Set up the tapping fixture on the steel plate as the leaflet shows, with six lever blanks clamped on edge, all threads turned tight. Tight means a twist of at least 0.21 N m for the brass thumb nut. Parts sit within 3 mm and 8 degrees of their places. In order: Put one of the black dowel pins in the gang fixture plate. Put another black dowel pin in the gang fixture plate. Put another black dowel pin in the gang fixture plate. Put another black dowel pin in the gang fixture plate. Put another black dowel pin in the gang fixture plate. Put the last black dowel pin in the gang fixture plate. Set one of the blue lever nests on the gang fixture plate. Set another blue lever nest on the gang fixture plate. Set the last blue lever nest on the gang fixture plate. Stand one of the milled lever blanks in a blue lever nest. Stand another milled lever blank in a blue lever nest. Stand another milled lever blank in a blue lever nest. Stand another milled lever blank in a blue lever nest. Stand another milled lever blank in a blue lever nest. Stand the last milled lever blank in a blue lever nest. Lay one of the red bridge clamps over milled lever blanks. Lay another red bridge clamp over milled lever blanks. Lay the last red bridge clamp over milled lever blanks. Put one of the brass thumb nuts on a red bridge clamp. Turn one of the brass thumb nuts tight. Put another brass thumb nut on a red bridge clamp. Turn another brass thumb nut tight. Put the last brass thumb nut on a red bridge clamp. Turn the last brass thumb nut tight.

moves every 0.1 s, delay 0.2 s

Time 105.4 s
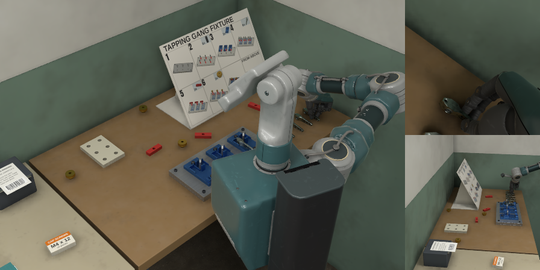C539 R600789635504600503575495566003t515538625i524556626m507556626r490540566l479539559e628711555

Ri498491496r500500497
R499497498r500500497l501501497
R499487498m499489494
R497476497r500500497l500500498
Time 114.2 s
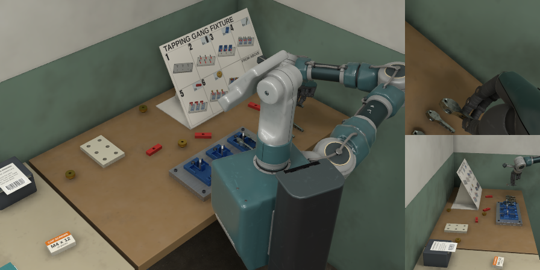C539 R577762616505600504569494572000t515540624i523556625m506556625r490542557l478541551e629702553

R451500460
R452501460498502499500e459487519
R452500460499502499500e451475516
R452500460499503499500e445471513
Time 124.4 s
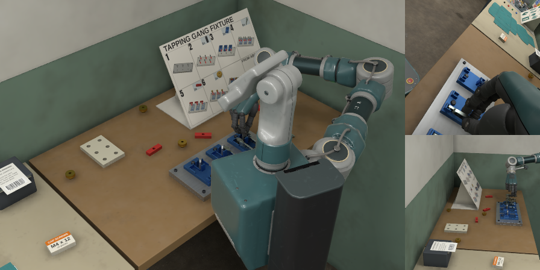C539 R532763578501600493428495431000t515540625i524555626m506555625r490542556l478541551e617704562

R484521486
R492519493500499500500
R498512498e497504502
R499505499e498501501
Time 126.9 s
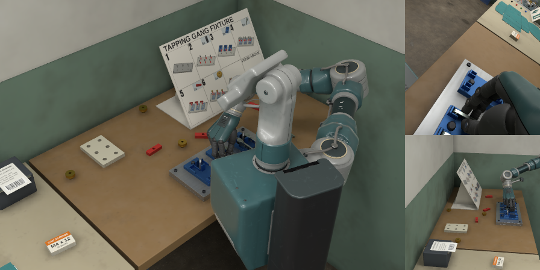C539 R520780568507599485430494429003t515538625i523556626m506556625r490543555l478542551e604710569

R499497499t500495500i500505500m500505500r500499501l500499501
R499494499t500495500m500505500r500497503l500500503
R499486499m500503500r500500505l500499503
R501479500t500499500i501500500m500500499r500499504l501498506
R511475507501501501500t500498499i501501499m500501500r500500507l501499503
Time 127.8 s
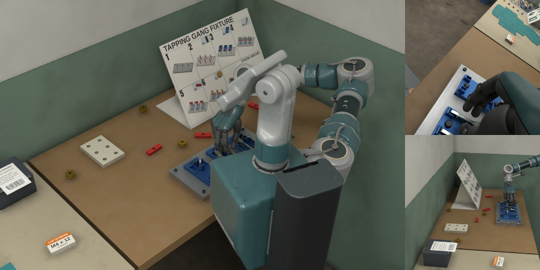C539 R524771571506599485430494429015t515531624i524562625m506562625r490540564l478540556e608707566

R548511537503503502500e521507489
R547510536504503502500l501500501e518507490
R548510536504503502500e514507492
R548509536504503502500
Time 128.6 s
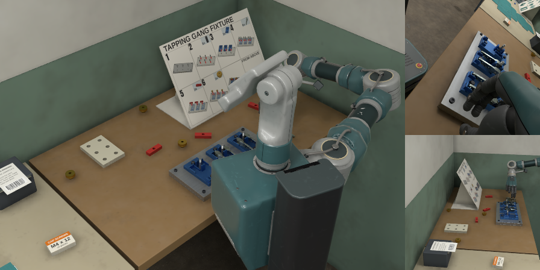C539 R562777601498600493425494434017t515531624i524563625m506562625r490540566l479540559e624712559

R515512511
R505509504
hold
hold
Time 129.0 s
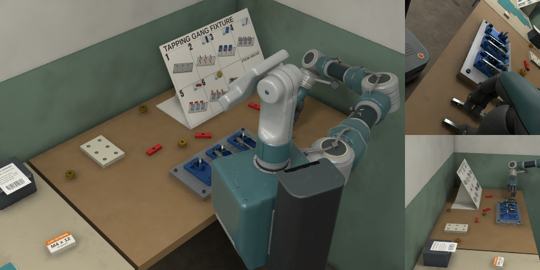C539 R574782611495600496423494436017t515531624i524563625m506562625r490540566l478539560e623714559

hold
R500499498
hold
R500499498
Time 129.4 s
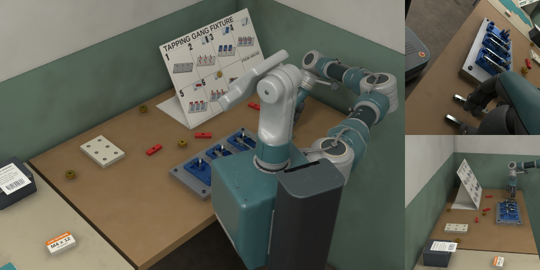C539 R575782612496600496423494436017t515531624i524563625m506562625r490540566l478539560e623715559

R500499498
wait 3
R499506499500501500500
R499513499t500502500i500498500m500497500
R499516499501501500500t500504500i500496500m500495500
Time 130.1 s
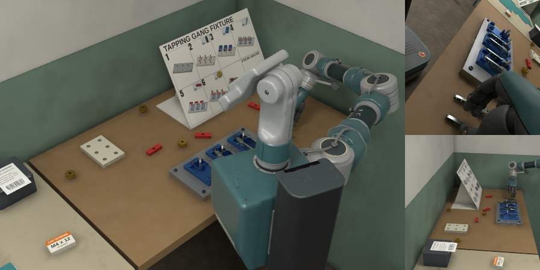C539 R575782611496600496423494436017t515531624i524563625m506562625r490540566l478539560e623715559

R499513499i500496500m500495500
R500507498t500504500i500495500m500495500
Rt500503500i500495500m500495500
Rt500503500i500495500m500495500
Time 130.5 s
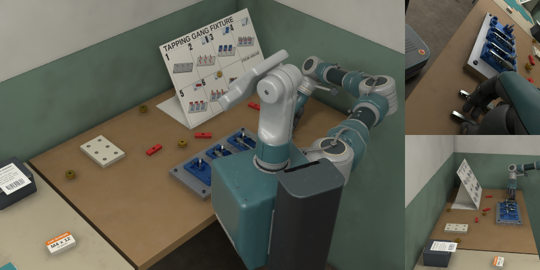C539 R575788611496600497423495437010t515534624i524559625m506558625r490540566l478539560e622717559

Rt500503500i500495500m500495499
Rt499500500i500497500m500499499
Rt500508498i499497499m500496498r500500499l501500499
Rt501516494i498495497m499493496r500500497l501500497
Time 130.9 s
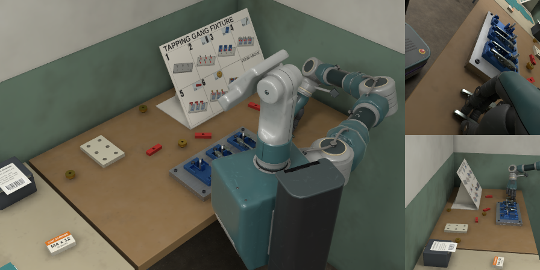C539 R575789611496600497423495437003t515536624i524555626m506554626r490540566l478539560e622717559

Rt502521492i498493496m499491495
R499498499t502519492i498492496r500500497l501500497
R499487499i498490496m499490495r500500497l501500497
R499474499t502518493
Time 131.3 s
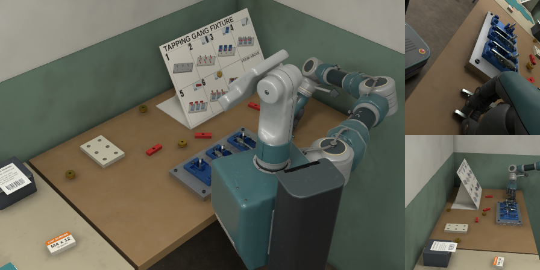C539 R575789611496600497423495437001t515538624i524554625m506553625r490540564l479539557e622717559

R500462498r500500497l500500498e503485498
R499456496r500500497l500500498
R492455492
R483460485499499499500
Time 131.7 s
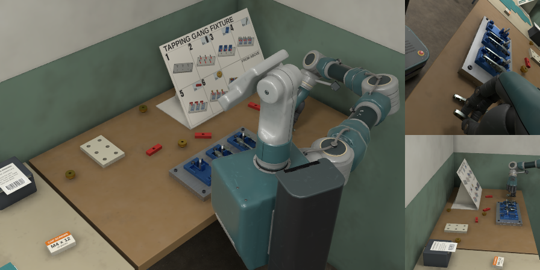C539 R575780612496600497423495437000t515538624i524553625m505553625r490540561l479539554e624714558

R470470475r500501498l500501499
R461480467499498499500e502492498
R455490462499498500500e500492499
R453495461498498500500r500501499l500501499e496494502
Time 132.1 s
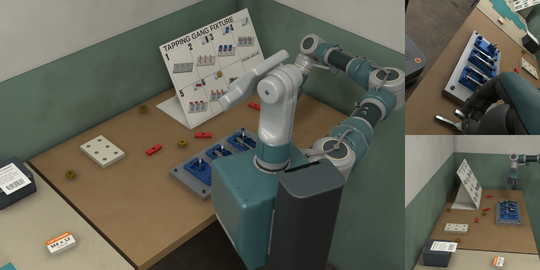C539 R569764606497600497423495436000t515538624i524553625m505553625r490540558l479539553e626709556

R452499460498498500500e493498505
R452499460499498500500e490497507
R451500460499498500500t502519493r499501499l500501499e486495509
R452500460499498500500
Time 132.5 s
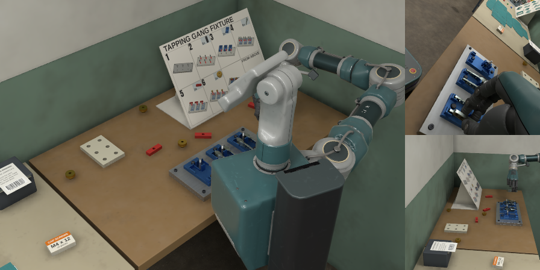C539 R550762591498600495425495434000t515538624i524553625m505553625r490541557l478541551e625706557

R452500460499498500500
R452500460499498500500e474495514
R453503461499498500500e472494514
R456507463499498500500e469496514
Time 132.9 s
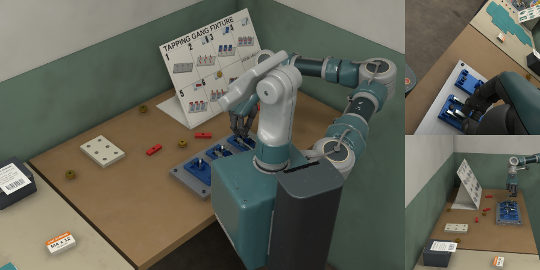C539 R531762575499600494427495432000t515538624i524553625m505553625r490542556l478542551e618704561

R464514469499498500500e473501512
R472519477499499500500
R484521486
R493519493
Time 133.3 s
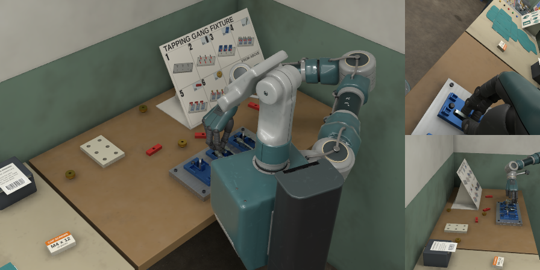C539 R513765561500600493429495430000t515538624i524553625m505553625r490542556l478542551e606702567

R498512498
R499505499
hold
hold
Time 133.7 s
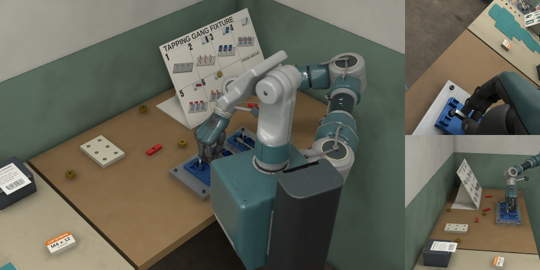C539 R509772557500600492429494430000t515538624i524553625m505553625r490542556l478542551e602705569

R500501499499497499500
R501502499498495499500
R500506499
R500509499
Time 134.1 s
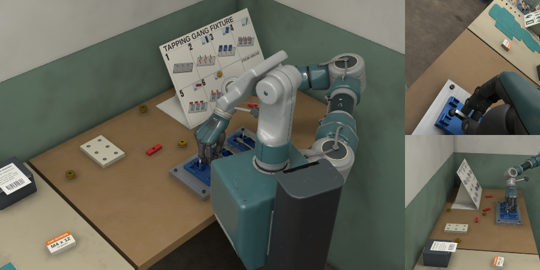C539 R509773557500600491430494429000t515538624i524553625m505553625r490542556l478542551e601706569

R500512499
R500512499e498504501
R499512499
R499510499
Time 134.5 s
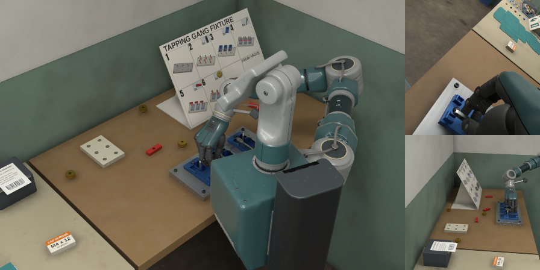C539 R509776557501599490432493427000t515538624i524553625m505553625r490542556l478542551e600708570

R500506499
R500502499
hold
hold
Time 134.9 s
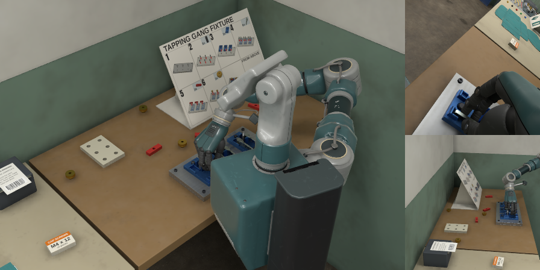C539 R509780557501599490432493427000t515538624i524553625m505553625r490542556l478542551e599710570

Rt501510497i498495498m500495498
Rt500501500i500500501m500499500
Rt500499500i500501500m500501500
Rt500499500i501502500m500502500
R500500498t500498499i500503499m500502499
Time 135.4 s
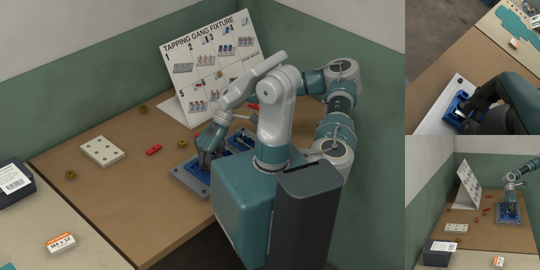C539 R509780557501599490432493427002t515536624i524554626m505553626r490542556l478542551e599710570

Rt500498500i500503500m500503500
R500497498t500496500i500505500m500504500
R499494499t500498500
R499487499m500503500r500499502l500499501
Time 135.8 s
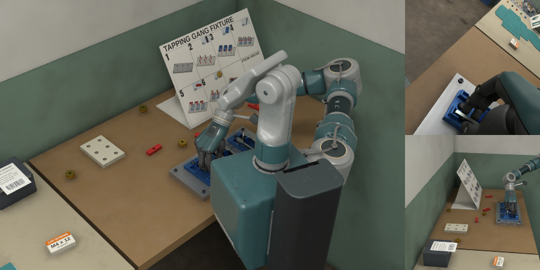C539 R509781557501599490432493427007t515534624i524557625m505556625r490542556l478542551e599710570

R501481500t500499500i500503500m500504500r500497503
R508475505m501504500r500499506l500499504e509489496
R517473513501500500500r500500504l501497505e516487493
R530483524r500500503l501499506e526496490
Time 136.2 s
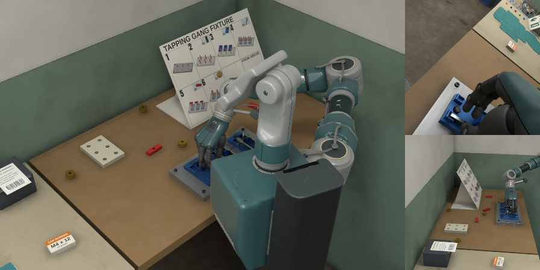C539 R510775558501599490432493427014t515532624i524561625m505561625r490540558l478541552e600708570

R540496531502501501500r500501504e530503488
R545505535l500501503e531508487
R545506536502501501500r500500502e526509488
R544507536r500500502e522509489
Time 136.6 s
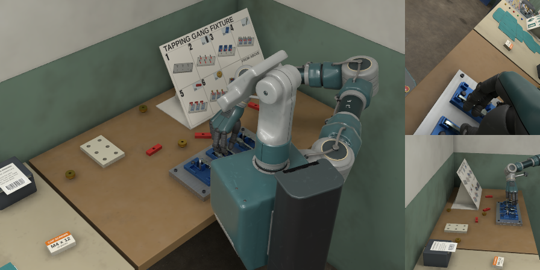C539 R523770568500600492432494427016t515531624i524562625m506563625r490540564l478540558e610706566

R544507535502501500500l501499501e518505490
R545507535502501500500r500500501e517505490
R545506535502501500500e513505492
R545506535502501500500e509507495
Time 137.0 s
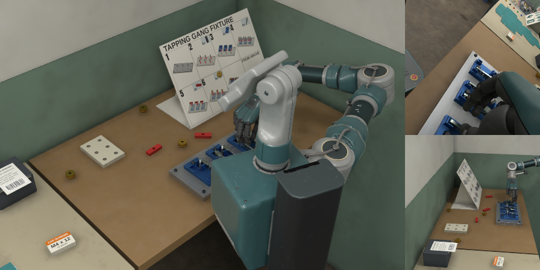C539 R541772583498600494431494428016t515531624i524562625m506563625r490541566l479539560e620709561

R543507535502501500500e505507497
R539510531501501501500e501507500
R532515525501501500500e498507501
R520516516e495506504
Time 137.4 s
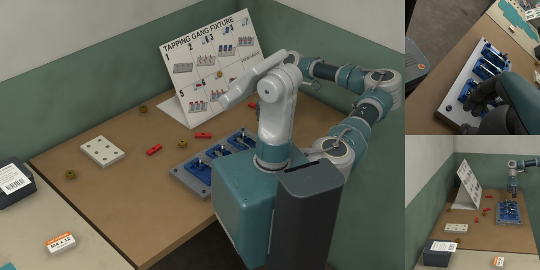C539 R559775598497600496430495429016t515531624i524562625m506563625r490540566l479539560e624711558

R509515508
R503509502
hold
hold
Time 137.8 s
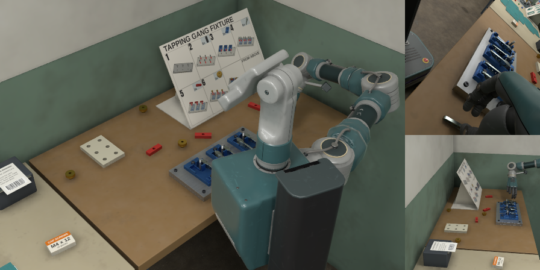C539 R567782605497600496429495429016t515531624i524562625m506563625r490540566l479539560e623713559

R499499498
R499500498
R499506498501501500500
R499513499t500502500i500499500m500497500
R500516499500501501500t500504500i500497500m500495500
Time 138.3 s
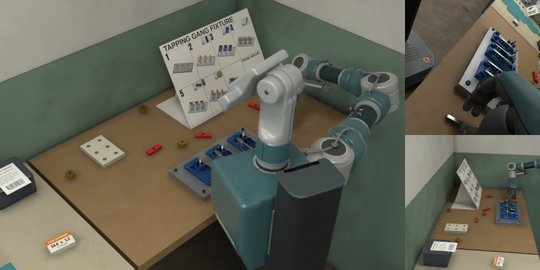C539 R567782604497600496429495429016t515531624i524562625m506563625r490540566l479539560e623714559

R500514499t500504500m500495500
R499508498t500504500i500496500m500495500
Rt500504500i500496500m500495500
Rt500504500m500495500
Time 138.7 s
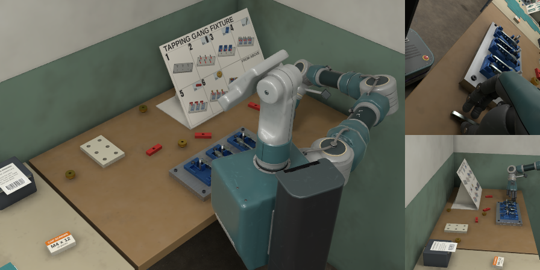C539 R567788604496600496429494430010t515534624i524560625m506559625r490540566l479539560e623716559

R500499499t500504500i500496500m500495500
Rt500499500i499496500m500500499
Rt500504499i499499500m500497499
Rt501512496i498497498m499494497r500500498l500501498
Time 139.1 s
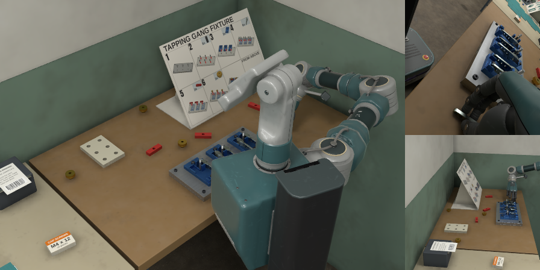C539 R567789604496600496429494430003t515537625i524556625m506554626r490540566l479539560e623717559

Rt502520493i498494497m499491496r500500497l501500497
R499497499t502521492i498492497m499490495l501500497
R499487499i499491497r500500497l501500497
R499475498r500500497
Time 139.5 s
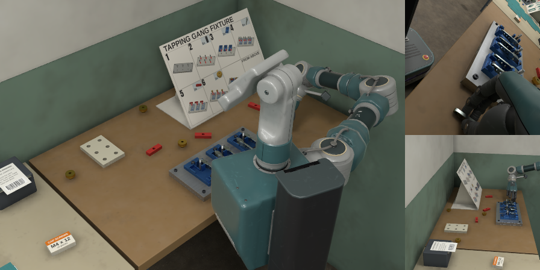C539 R567789604496600496429494430001t515538624i523556625m506554626r490540564l479539558e623717559

R500463498l500500498e504487497
R499456497m500489494r500500497l500500498e504482496
R493455493
R484460485r500501497l500501498
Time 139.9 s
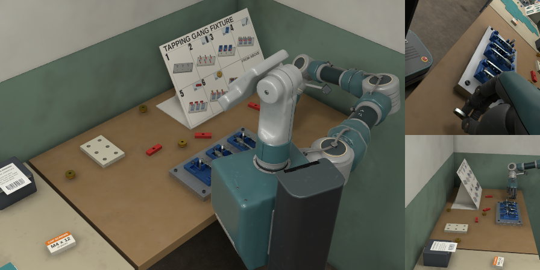C539 R567780604496600497429495430001t515539624i524555625m506554626r490540561l479539555e624714558

R472471476499499499500
R462480468
R455489463499499499500r500501498l500501498e495494503
R453495461499499500500e492494505
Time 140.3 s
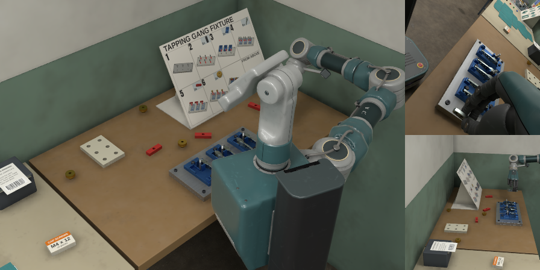C539 R561764599496600497429495430001t516539624i524555625m508553626r490541558l479540553e626708557

R452499461498499500500e487494508
R452500461498499500500i498492497r499502499l500501500e484496510
R453499460e482497511
R453499460499499500500e478494512
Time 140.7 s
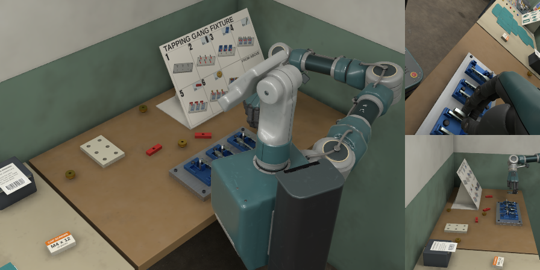C539 R543762585498600495430495429001t516539624i524555625m508553626r490542556l478541551e623705558

R453500460499498500500
R453501461499498500500
R454503462499499500500e467497514
R457507464499499500500e465497513
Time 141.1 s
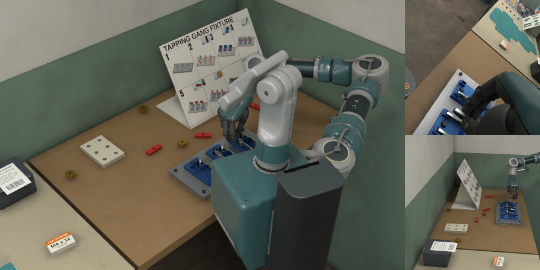C539 R524762569499600493431495428001t516539624i524555625m508553626r490543556l478542551e613703564

R464514470499499500500e468500511
R473520477
R484522487499500500500
R493519493
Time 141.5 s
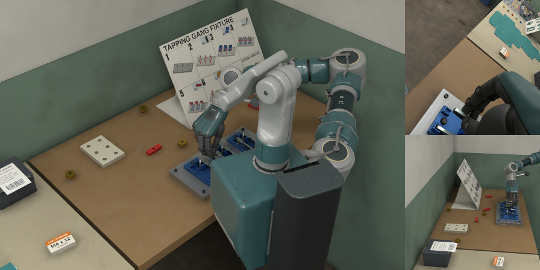C539 R506765555500600492432494426001t516539624i524555625m508553626r490543556l478542551e599701569

R498512498
hold
hold
hold
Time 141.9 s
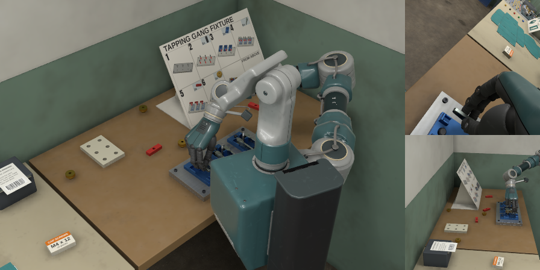C539 R502773551500600491433494426001t516539624i524555625m508553626r490543556l478542551e595705571

R500500500501498500500
R501502500501497500500
R500506500
R500509499501499500500
R500511499
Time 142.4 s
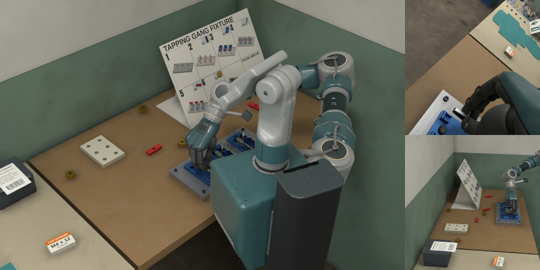C539 R502773552500600492434494425001t516539624i524555625m508553626r490543556l478542551e594705571

R500512498
R499512499e497504501
R499510499
R499506499
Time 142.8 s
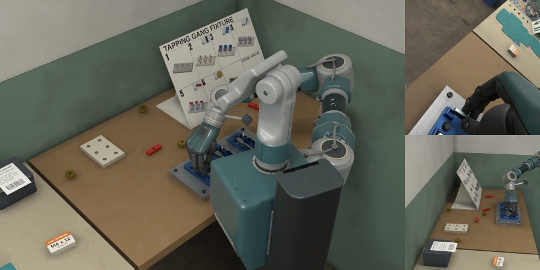C539 R503777552500600493435495424001t516539624i524555625m508553626r490543556l478542551e594708571

hold
hold
hold
Rt500510497i499497499m498494498
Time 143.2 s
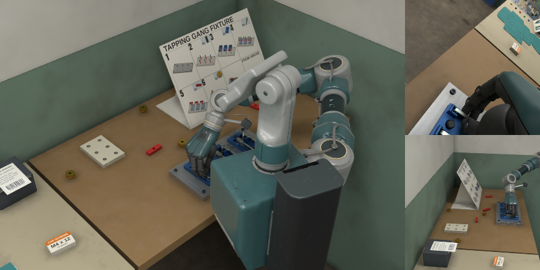C539 R502780552500600493435495424001t516539624i524555625m508553626r490543556l478542551e593708572

Rt500499500i500499500m500499500
Ri500501500m500501500
Rt500499500i500502500m501502500
Rt500499499m500503499
R500499499t500498500i500503500
R500497499t500495500i500505500m500506500r500498504l501498502
